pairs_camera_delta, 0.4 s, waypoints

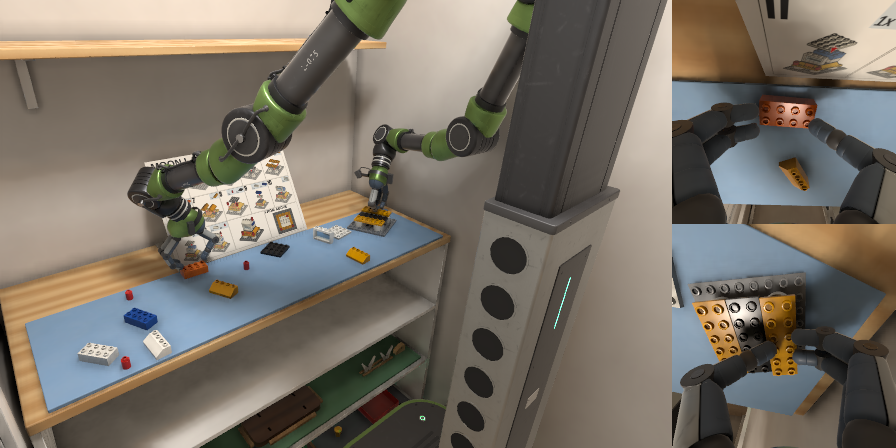R 136 -46 1417, -2 90 44, 41 -40 82, 15, tips 0 -16 130, 12 16 131, -12 16 131. L -374 102 1105, -3 90 44, 80 -24 55, 48, tips 0 33 130, 12 -32 131, -12 -32 131. Base. Camera 626, 3 -90 -44

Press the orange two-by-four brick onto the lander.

R: position x=-1 y=+3 z=+0 grip=-15 thumb thumb_x=+0 thumb_y=+6 thumb_z=-4 index index_x=+0 index_y=-5 index_z=-2 middle middle_x=+0 middle_y=-5 middle_z=-2 | L: position x=+0 y=+9 z=+4 rotation rx=+0.0 ry=-0.1 rz=+0.0 grip=-5 thumb thumb_x=+0 thumb_y=-4 thumb_z=-1 index index_x=+0 index_y=+4 index_z=-1 middle middle_x=+0 middle_y=+4 middle_z=-1 | base forward=+0 left=+0 turn_left=+0.0
